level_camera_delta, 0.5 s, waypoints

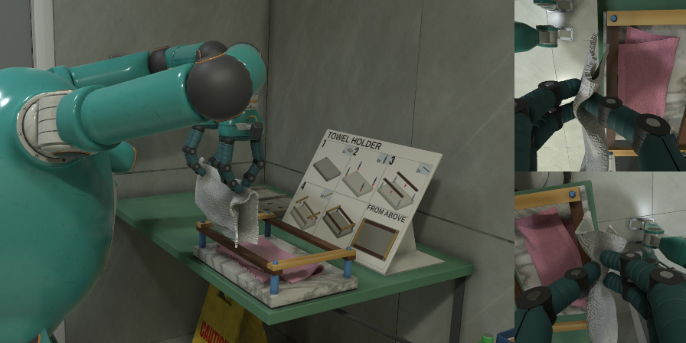R -24 276 1188, 1 100 0, -89 1 -45, 0, tips 0 -8 146, 12 8 147, -12 9 147. L -94 276 1333, -1 100 0, 88 1 47, 0, tips 0 -7 141, 12 -23 146, -12 -23 145. Base. Camera 507, 1 21 98, 100 -3 0

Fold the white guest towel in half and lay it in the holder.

R509554502500500500500t500524486i500481490m500482491 L508555502500500500500t500488492i500514496m500512496 B500500500
